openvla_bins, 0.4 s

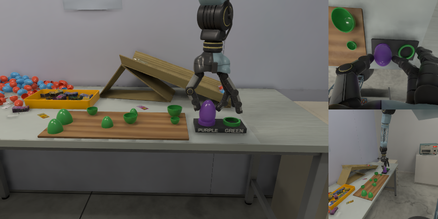R 149 -17 802, 0 93 36, 100 1 -2, 49, tips 0 -38 176, 30 95 176, 0 34 179, -30 95 176. Camera 355, 1 -94 -35

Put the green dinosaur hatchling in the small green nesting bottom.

124 102 118 128 128 128 69 128 129 127 128 152 113 128 121 128 128 152 112
